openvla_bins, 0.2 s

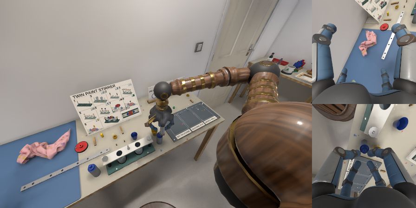R 28 147 728, -1 73 68, -8 -68 73, 35, tips 0 -27 178, 27 0 179, 0 28 179, -27 0 179. L -721 247 390, 15 -17 97, 99 -2 -15, 195, tips 0 110 179, 110 0 179, 0 -110 179, -110 0 179. Base. Camera 758, 0 -73 -68

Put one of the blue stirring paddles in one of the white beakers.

126 136 134 128 128 128 37 128 131 128 124 128 128 128 124 128 131 128 128 128 128 128 128 128 128 255 128 128 128 128 128 128 128 128 128 128 128 128 128 128 128
